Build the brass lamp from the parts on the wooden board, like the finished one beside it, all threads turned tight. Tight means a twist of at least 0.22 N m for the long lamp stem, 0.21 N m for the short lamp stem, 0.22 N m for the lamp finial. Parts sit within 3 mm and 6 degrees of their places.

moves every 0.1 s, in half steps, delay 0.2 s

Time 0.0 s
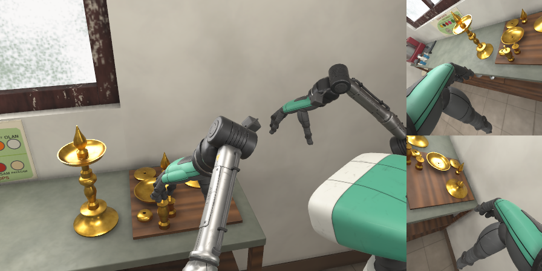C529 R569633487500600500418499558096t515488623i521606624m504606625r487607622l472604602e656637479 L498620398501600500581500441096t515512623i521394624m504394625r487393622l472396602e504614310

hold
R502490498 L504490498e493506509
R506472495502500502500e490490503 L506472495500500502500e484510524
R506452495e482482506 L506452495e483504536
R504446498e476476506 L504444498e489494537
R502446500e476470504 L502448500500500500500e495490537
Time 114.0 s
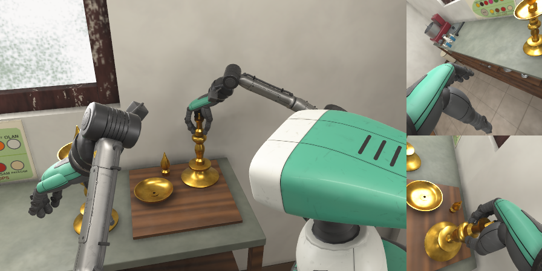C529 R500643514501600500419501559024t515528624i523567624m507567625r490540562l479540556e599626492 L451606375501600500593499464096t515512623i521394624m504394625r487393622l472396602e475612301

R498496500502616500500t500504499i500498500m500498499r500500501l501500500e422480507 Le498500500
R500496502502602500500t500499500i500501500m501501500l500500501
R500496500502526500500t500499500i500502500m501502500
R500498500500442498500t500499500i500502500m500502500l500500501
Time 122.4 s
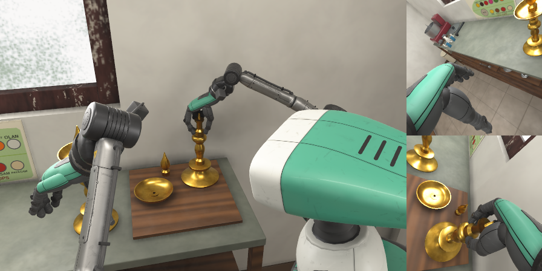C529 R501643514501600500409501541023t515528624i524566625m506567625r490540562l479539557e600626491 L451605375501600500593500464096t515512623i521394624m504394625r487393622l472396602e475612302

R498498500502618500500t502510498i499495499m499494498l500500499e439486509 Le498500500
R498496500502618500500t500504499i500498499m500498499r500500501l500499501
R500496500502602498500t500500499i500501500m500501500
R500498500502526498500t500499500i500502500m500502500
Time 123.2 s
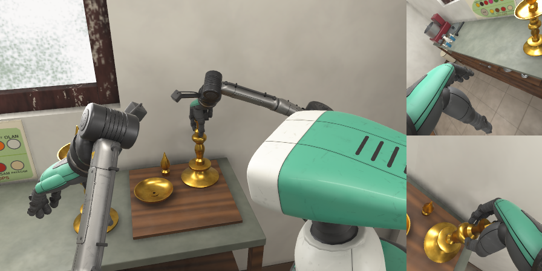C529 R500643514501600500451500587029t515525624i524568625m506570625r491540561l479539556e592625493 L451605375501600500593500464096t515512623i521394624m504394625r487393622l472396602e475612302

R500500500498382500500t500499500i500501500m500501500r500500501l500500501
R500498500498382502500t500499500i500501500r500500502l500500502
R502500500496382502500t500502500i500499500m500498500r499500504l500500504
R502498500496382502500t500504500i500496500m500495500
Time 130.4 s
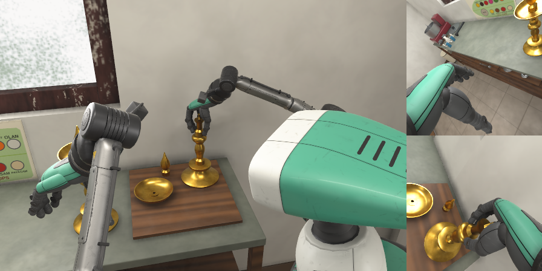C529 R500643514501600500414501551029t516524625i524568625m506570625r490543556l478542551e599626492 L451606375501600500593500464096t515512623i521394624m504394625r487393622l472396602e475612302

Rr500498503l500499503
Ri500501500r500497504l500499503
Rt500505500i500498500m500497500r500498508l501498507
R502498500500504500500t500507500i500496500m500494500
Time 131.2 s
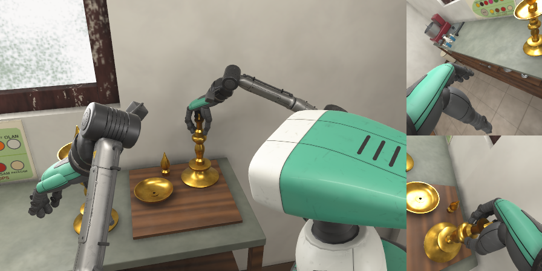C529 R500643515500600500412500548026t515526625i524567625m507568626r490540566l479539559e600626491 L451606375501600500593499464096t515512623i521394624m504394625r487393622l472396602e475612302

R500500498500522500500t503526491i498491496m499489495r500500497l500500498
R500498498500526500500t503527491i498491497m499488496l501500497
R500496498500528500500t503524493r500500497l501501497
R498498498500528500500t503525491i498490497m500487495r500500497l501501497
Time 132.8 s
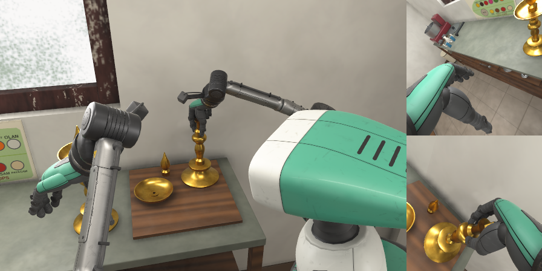C529 R500643514500600500455500589022t514529624i524565625m506567625r490542556l478542551e591625493 L451606376500600500593500464096t515512623i521394624m504394625r487393622l472396602e475612302

R502496500498464500500t500499500i500501500m500501500r500499500
R502496500498430500500i500501500r500499500
R502498500500412502500t499499500i500502500m500502500
R502498502500414502500t499498500i500502500m500503500
R502500502500444502500t499494500i500505500m500505500r500500502l500499501
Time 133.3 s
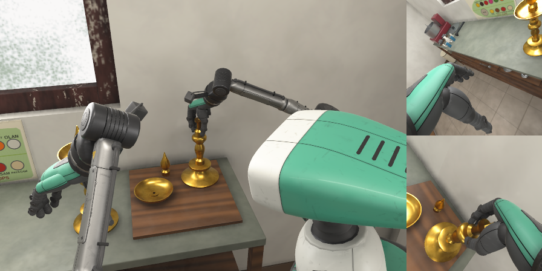C529 R500643514501600499429501571026t515526625i524566625m506568626r490541556l478542551e598626492 L451606375501600500593499464096t515512623i521394624m504394625r487393622l472396602e475612302

Rt499495499i500504500r500499504l500498503
Rt500497499m500500499l500499503
Rt501500500m500499500r500499506l501499505
Rm500499500l501499504
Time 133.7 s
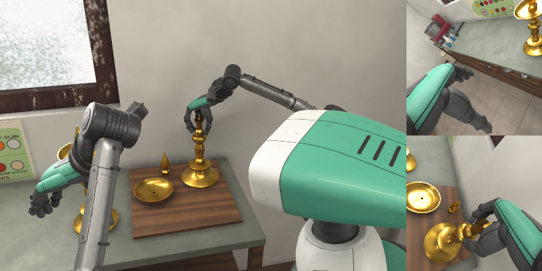C529 R500643514500600500410500544036t514521624i524571625m506573626r490541559l478540553e600626491 L451606376501600500593499464096t515512623i521394624m504394625r487393622l472396602e475612302

Rr500500504l500500502
Rt500501500l500500502
Rr500500502
hold
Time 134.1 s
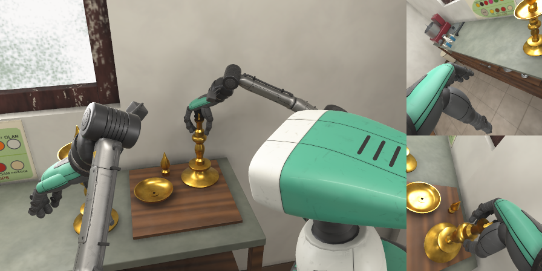C529 R500643514500600500410500545035t515521624i524572625m506572625r490540565l478539557e600626491 L451606375501600500593499464096t515512623i521394624m504394625r487393622l472396602e475612302

R502500500l500500501
hold
hold
R500500500500504498500t500505500i500496500m500495500l501500501
R498500500500508498500
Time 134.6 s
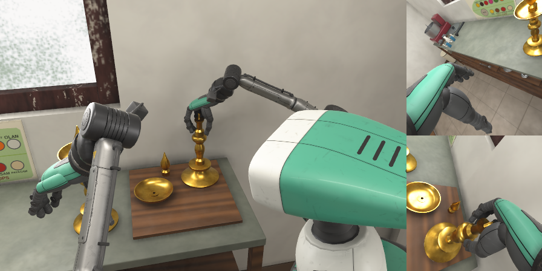C529 R500643514500600500410500545035t515522624i524572625m506572625r490540566l478539559e600626491 L451606375501600500593500464096t515512623i521394624m504394625r487393622l472396602e475612302

R498500500t500505500i500496500m500495500
R500500500500504500500t500501500i500496500m500495500
R500500498500512500500t500499500i500496500m500499500
R500500498500522500500t500502499i500501500m500499499
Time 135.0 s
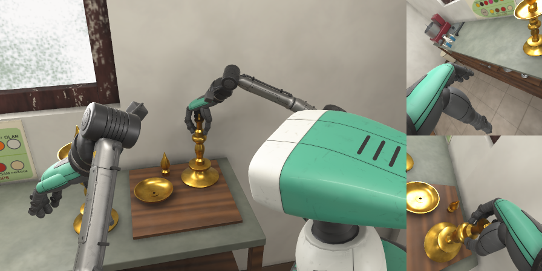C529 R500643515501600500412501548027t515525625i524567625m506567626r490540566l479539560e599626492 L451606375501600500593499464096t515512623i521394624m504394625r487393622l472396602e475612302

R500500498500526500500t501514497i499496499m500493498r500500499l500500499
R500500498500528500500t503526492i499490497m500488495r500500497l500500497
R498498498502528500500t505533488i498485495m499484493
R498498498502528500500m499484493r500500497l501500497
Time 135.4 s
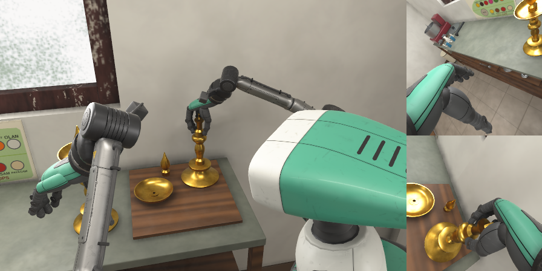C529 R500643514500600499422501562024t513527624i524565625m507566626r490540565l479539558e598626492 L451606375501600500593500464096t515512623i521394624m504394625r487393622l472396602e475612302

R498498500500528500500t508532488m499483493r500500497
R498498500500528500500t510532488r500500497l501501498
R500498500500530500500r500500497l500500498
R500498502500530500500t512533487r500500497l500500498
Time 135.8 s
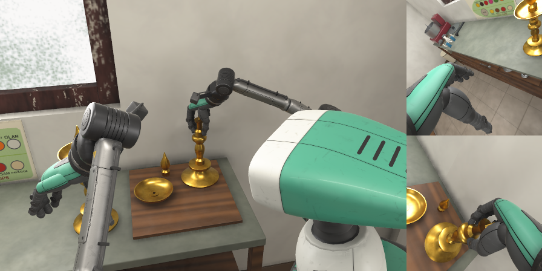C529 R500643514500600499435501576022t510527624i524563624m507566625r490540561l479540555e596626492 L451606375501600500593500464096t515512623i521394624m504394625r487393622l472396602e475612302

R500498502502530500500
R502498502502528498500t513532487m498482492r500501497l500501498
R502498502502518498500
R500500500500496500500
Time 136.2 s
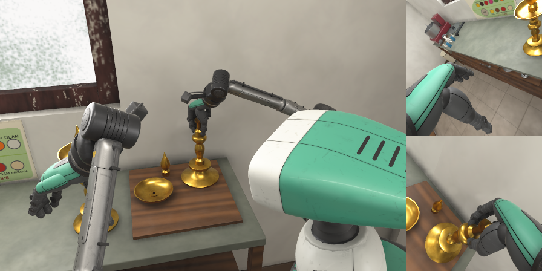C529 R499643514500600499451500587021t509528624i524562624m507567625r490540559l479540553e592626493 L451606375501600500593500464096t515512623i521394624m504394625r487393622l472396602e475612302

Rt515532487i498490497r500501498l500501499
hold
hold
Ri497489496r499502499
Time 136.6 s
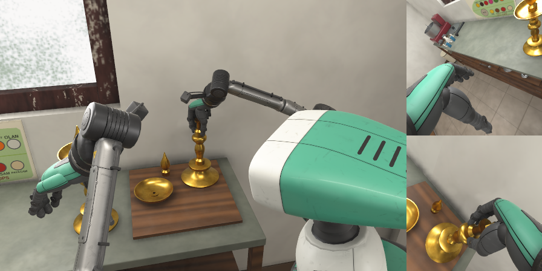C529 R500643514499600499449500586021t511529624i524562624m505567625r490541557l478541551e593626493 L451605375500600500593500464096t515512623i521394624m504394625r487393622l472396602e475612302

hold
R502498502502510500500
R502496502502516498500
R502496502502514498500t514532487
hold
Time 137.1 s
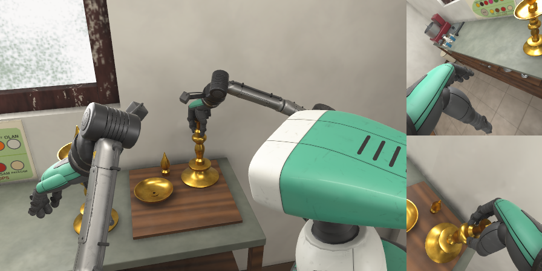C529 R499643514499600500452500588021t511528624i524562624m505567625r489543556l478542551e592626493 L451606375501600500593499464096t515512623i521394624m504394625r487393622l472396602e475612302

hold
Rt511523492i498493497m500487494
Rt503507499i499498500m500496499
Rt500499500i500501500m499500500
Rt500499500i500501500m499501500
Rt500499500i500502500m500502500
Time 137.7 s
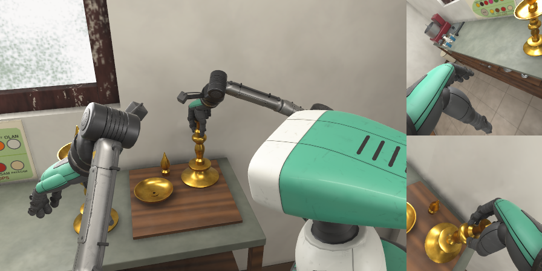C529 R499643514500600500455500589024t511527624i524563625m506568626r489544556l478542551e591626493 L451606375501600500593499464096t515512623i521394624m504394625r487393622l472396602e475612302

Rt500499500i500502500m500502500
Rt501494500i500506500m500505500r500499502l500499502
Rt503494500i499508500m500503500r500498504
R500500500t503497500r500498506l501498505
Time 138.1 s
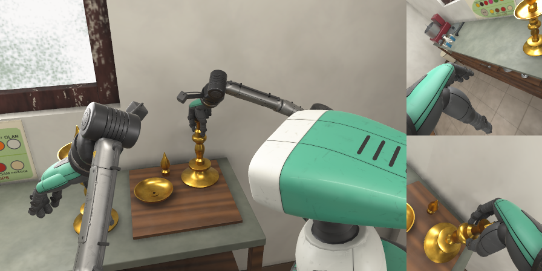C529 R500643514500600500456500590028t511525624i524566625m505570626r489543556l478542551e591626493 L451606375501600500593500464096t515512623i521394624m504394625r487393622l472396602e475612302

Ri500502500m501500499r500500504l501499503
R500496500t501498500i500503500m501503499r500500504
R500482498l500500502
R498462496t501497500i500503500m500503500r500500502
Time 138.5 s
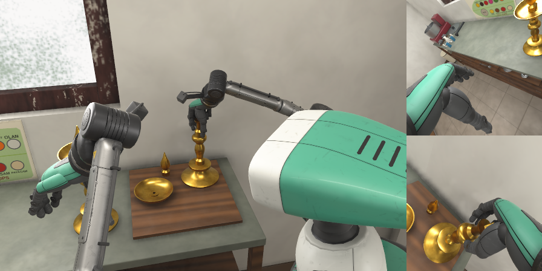C529 R500643515500600500456500590037t514520624i524573625m506573625r490542562l478540556e591626493 L451606375501600500593499464096t515512623i521394624m504394625r487393622l472396602e475612302

R485444489t501493500i500507500m500507500r500500502
R468440479500498500500t500497500i500503500m500503500l501500502
R440464463t500493500i500507500m500507500r500499501
R421498451500498500500t500497500i500502500m500502500
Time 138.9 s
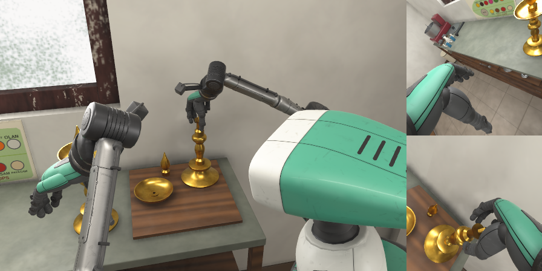C529 R498635513500600500456500590049t515515624i523579625m506579625r490541565l478539558e587625493 L451605375500600500593500464096t515512623i521394624m504394625r487393622l472396602e475612302

R413524446500496500500t500493500i500507500m500507500r500499501e429494492
R413534446t500498500i500502500m500502500
R415538445t500493500i500507500m500507500
R419544447500498500500t500498500i500502500m500502500
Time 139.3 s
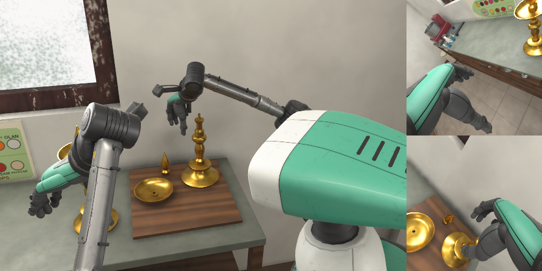C529 R482635503501600500454500589061t515509624i524585625m506585625r490540566l479539559e572623492 L451606375501600500593499464096t515512623i521394624m504394625r487393622l472396602e475612302

R430556456500496500500t500493500i500507500m500507500
R445570465t500497500i500502500m500502500
R462580475t500493500i500507500m500507500
R479584486t500489500i500511500m500511500e496524498
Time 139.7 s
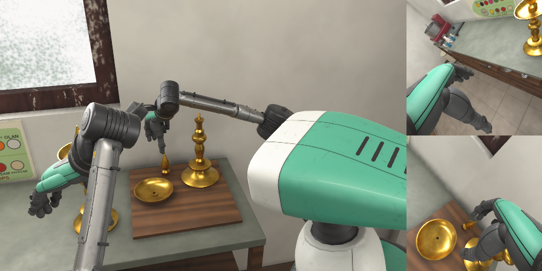C529 R465647492501600500452501588073t515503624i524591625m506591625r490540566l479539559e556625488 L451606375501600500593500464096t515512623i521394624m504394625r487393622l472396602e475613302

R491586495502500502500t500486498i500511500m500514500e508524503
R500586500e514526505
R502586500t500496499i500504499
R502576500
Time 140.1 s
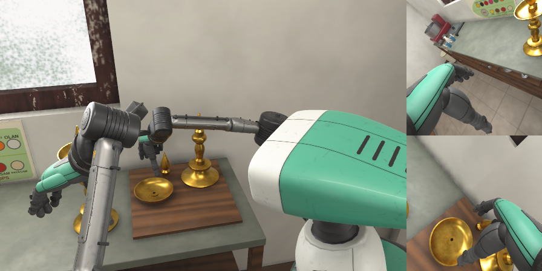C529 R462663491501600501452500588096t515490624i524603625m507604625r490540566l479539559e556629488 L451605375500600500593500464096t515512623i521394624m504394625r487393622l472396602e475612302

R502560500
R502540500
R500518500
hold
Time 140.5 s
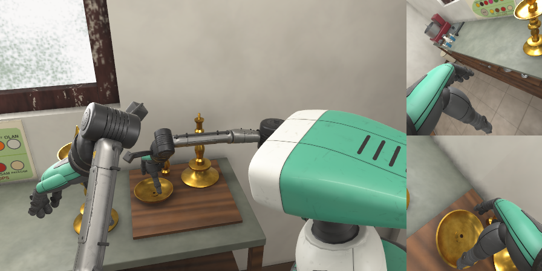C529 R462678491500600500452500588096t515488623i524606624m507606625r490540566l479539559e558635489 L451606375501600500593499464096t515512623i521394624m504394625r487393622l472396602e475612302

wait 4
R500496500
hold
hold
hold
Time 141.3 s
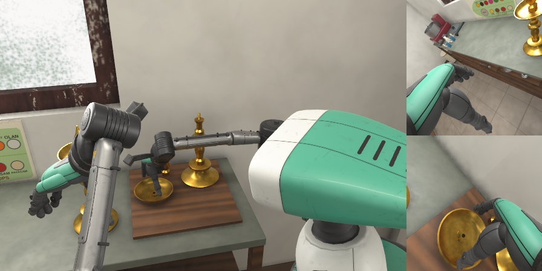C529 R462678491500600500452500588096t515488623i524606624m507606625r490540566l479539559e558636489 L451606375501600500593499464096t515512623i521394624m504394625r487393622l472396602e475612302

hold
Rt500496499i500505498m500503499r500500501
Rt500489495i499514493m499510495r499503518l501497506
Rt500482489i498517489m498513491r497529543l499508532
Rt501482487i497516488m498519486r495570542l494543545
Rt499487489i498512489r499577519l488581520
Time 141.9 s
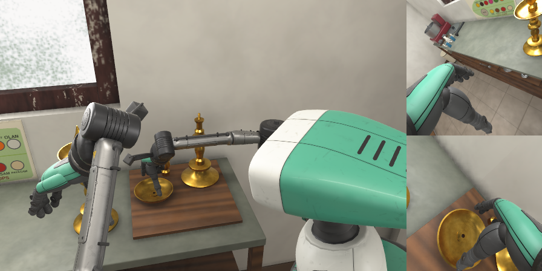C529 R462678491500600500452500588096t515480620i523615620m506613622r489541579l479537564e558636489 L451606375501600500593499464096t515512623i521394624m504394625r487393622l472396602e475612302

Rt500494494m499510493r501553497l490571494
Rt498498498r502526490l497537481
Rt498499499r500512493l502511489
R500502500t499500500i500499500m500499500r500506496l502505494
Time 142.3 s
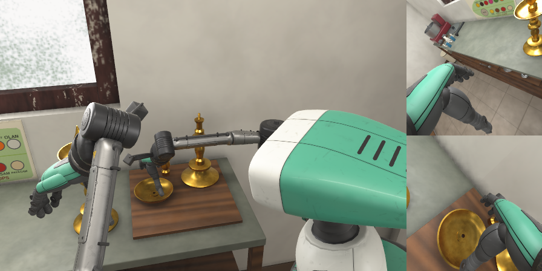C529 R462678491500600500452500588096t514464608i521629608m504629610r487618611l468612597e558636489 L451606375501600500593499464096t515512623i521394624m504394625r487393622l472396602e475612302

R502512496m500499500r500502499
R501522492t502500500l499504496
R503530492498498502500
R501530494t501499499i500501500m500501500r500501499l499502497
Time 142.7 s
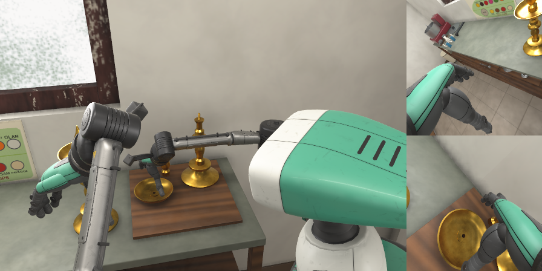C529 R462679490500600500452500588096t513464607i521629607m504630609r487630605l470622587e558636489 L451606375501600500593500464096t515512623i521394624m504394625r487393622l472396602e475612302

R502528498
R500522498m500501499
hold
R500502500l500500501
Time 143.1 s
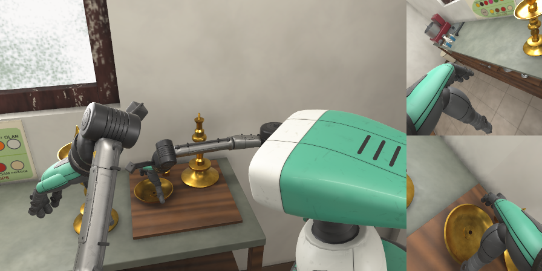C529 R462686489499600499451500587096t515463607i521630607m504630609r487631604l469625583e559639489 L451606375501600500593500464096t515512623i521394624m504394625r487393622l472396602e475612302

Rt500501500i500498501m500499500r500499501
R502500500t500505505i500494505m500495505r500495505l502496505
hold
Ri500495504m500495504r500495504l501497504
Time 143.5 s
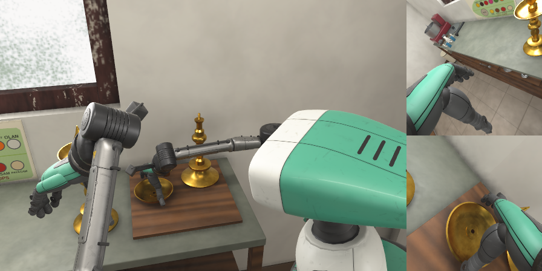C529 R462687489499600499451500587096t515464607i521628608m504630608r487630605l469625584e559639489 L451606375501600500593500464096t515512623i521394624m504394625r487393622l472396602e475612302

Rt500503502i500495504m500494504r500494504l501497504
Rt500503502i500495504m500495504r500494504l501496504
Rt500503502i500495504m500495504r500495504l501496504
Rt500503502i500494504m500495504r500496503l501496504
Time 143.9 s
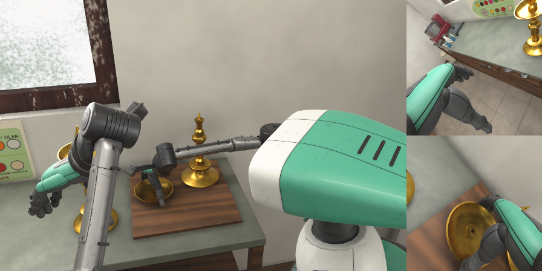C529 R462687489499600499451500587096t515470612i521621615m504622615r488622612l471619591e559639489 L451606375501600500593499464096t515512623i521394624m504394625r487393622l472396602e475612302

Rt500503502i500499500m500495504r500496503l500496504
Rt500503502m500495503r500495503l500495504
Rt500504502m500494503r500496503l500495504
Rt500504502m500494503r500496503l500495503
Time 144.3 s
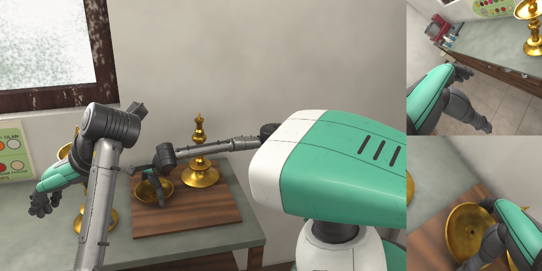C529 R462687489499600500451500587096t515474615i521618616m504615620r488616616l472613596e559639489 L451606375501600500593499464096t515512623i521394624m504394625r487393622l472396602e475612302

Rt500502502i500501500m500495503r500496503l500495504
Rt500503502i500499501m500499500l500499501
Rt500511504i500494503m500498500
Rt501519506i500490504m500495500
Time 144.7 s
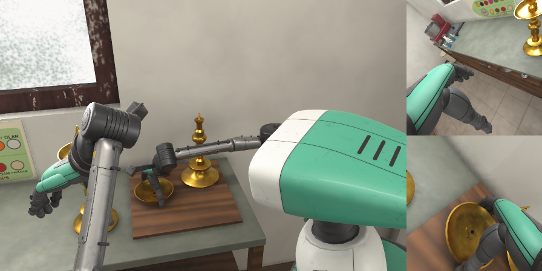C529 R462687489499600500451500587096t515476617i521619616m504612623r488612619l472608600e559639489 L451606375501600500593499464096t515512623i521394624m504394625r487393622l472396602e475612302

Rt500519505m500494500r500497501
Rt500518505i500489505m500491502r500494502l500499500
Rt499519505i500488505
Rt498518505
hold
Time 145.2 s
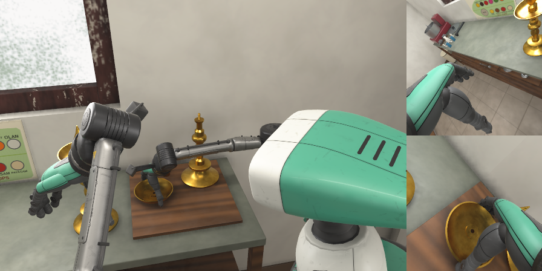C529 R462687489499600499451500587096t516481619i521618617m504612622r487611619l473606601e559639489 L451606375501600500593499464096t515512623i521394624m504394625r487393622l472396602e475612302

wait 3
R500502500t497518505r501494502
hold
hold
R500486498
R500466498e498480502
R498436500t498518505e496474502
R500414500e494472501
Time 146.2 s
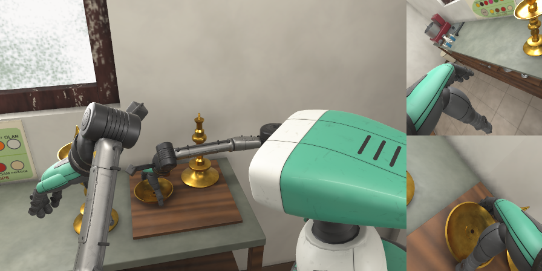C529 R462687489500600499452501587096t515480619i521617617m504612623r487611620l473604602e559639489 L451606375501600500593499464096t515512623i521394624m504394625r487393622l472396602e475612302

R502396498e492470499
R502388498e488464497
R500388498t497517504e486464495
R500390498e479464492
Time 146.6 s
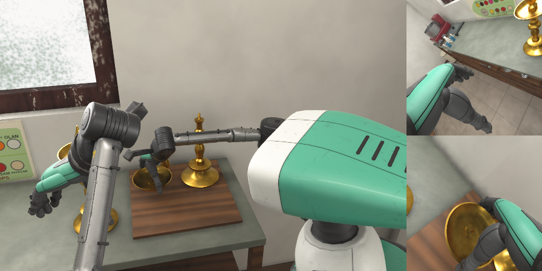C529 R462671489499600500451500587096t515480619i521617617m504611623r487611620l473604602e558633489 L451605376501600500593499464096t515512623i521394624m504394625r487393622l472396602e475612302

R500388500e479460490
R506388501500502500500e483458489
R519392508e491460493
R534400517500502500500e508466499
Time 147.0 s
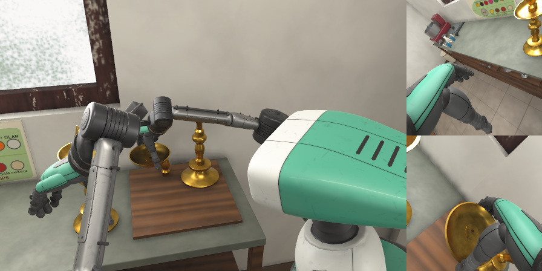C529 R462649489499600500451500587096t515480619i521617617m504612623r487611620l473604602e555626488 L451606376501600500593499464096t515512623i521394624m504394625r487393622l472396602e475612302

R553416531500504498500e529474507
R568428540
R578438545500504500500
R583446549500506500500
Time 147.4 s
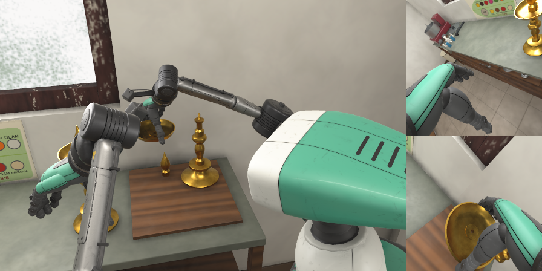C529 R470628494500600500454500589096t515480619i521617617m504612623r487611620l473604602e558618488 L451606375501600500593499464096t515512623i521394624m504394625r487393622l472396602e475613302

R585450549t496515504i500488505m501491502r502494502
R582454547500504498500
R574470542502504498500
R561492535502506498500
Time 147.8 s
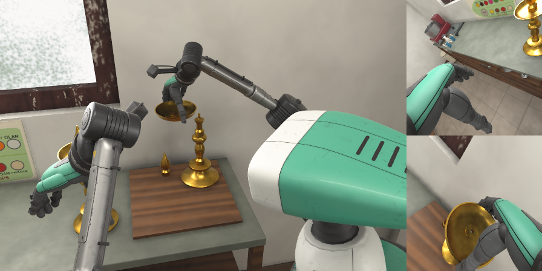C529 R487617504500600500456500590096t515480619i521617617m504612623r488611620l473604602e570617491 L451606376501600500593499464096t515512623i521394624m504394625r487393622l472396602e475613302

R536512521
R515522509
R502516502
R500504498t498515504m500491502r500493502
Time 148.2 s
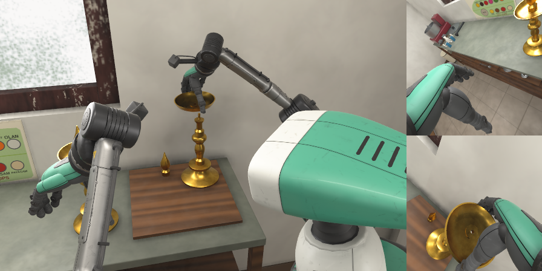C529 R497616510500600500459500591096t514480619i521617618m505612623r488611620l473604602e576618492 L451606376501600500593499464096t515512623i521394624m504394625r487393622l472396602e475613302

hold
hold
hold
hold
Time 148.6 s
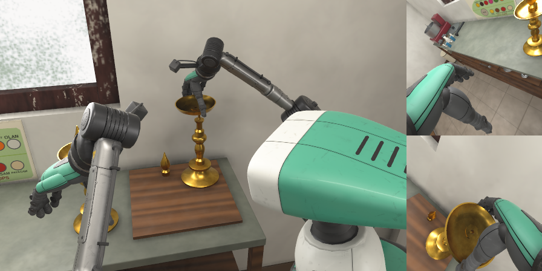C529 R497619510501600500459500591096t515480619i521617618m504611623r488610620l473605602e577619493 L451606375501600500593499464096t515512623i521394624m504394625r487393622l472396602e475612302

hold
R502494498t498514503i498488504
hold
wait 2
R507502511
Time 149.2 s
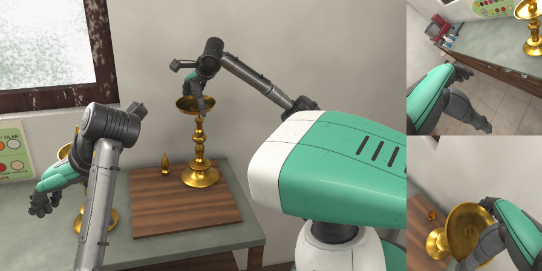C529 R497619510501600500459500591096t516480619i520617617m504612623r487610620l473605602e577619493 L451606376501600500593499464096t515512623i521394624m504394625r487393622l472396602e475612302

R512508521500500502500i500487505r502493502
R512514523
R507516513
R505510506
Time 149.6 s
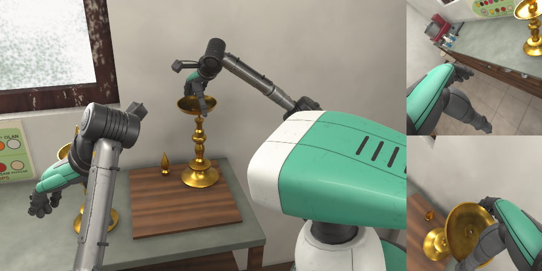C529 R499620513500600500459500591096t516481619i521617617m504612623r488610620l473605602e579620493 L451606376501600500593499464096t515512623i521394624m504394625r487393622l472396602e475613302

hold
hold
Rt495513503i499486505
hold
R502500500
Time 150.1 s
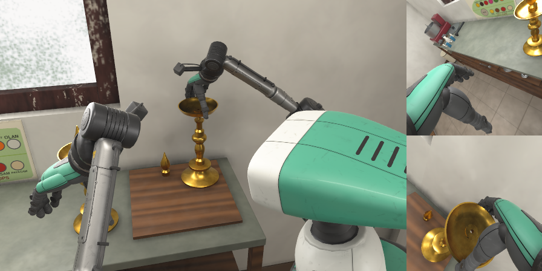C529 R499623514500600500459500591096t516480619i521617617m504612623r488610620l472605602e581621493 L451606376501600500593499464096t515512623i521394624m504394625r487393622l472396602e475612302

R500502498
R500504498
R502504498
R502506500
R500508500e510496501
